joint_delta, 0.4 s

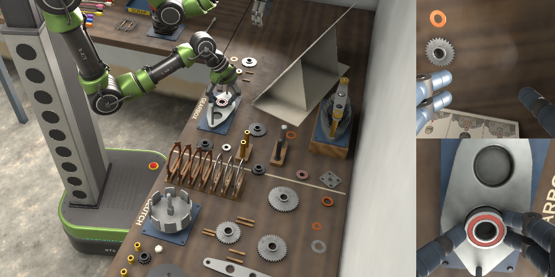R joints -27 2 110 -18 -77 -153, 488 -46 859, -3 0 -100, -100 2 3, 34, tips 0 -27 145, 12 24 147, -12 24 146. L joints 4 26 97 -35 -99 -131, 619 317 977, 0 0 -100, 42 91 0, 67, tips 0 43 145, 12 -42 147, -12 -42 147. Torso joints 624. Base. Camera 548 -1189 1863, -7 69 -72, 100 9 -1

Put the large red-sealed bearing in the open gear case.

R502498506504500497509t500496500i500503500m500503500 L500500500500500500501t500501500i500500500m500500500 B500500500
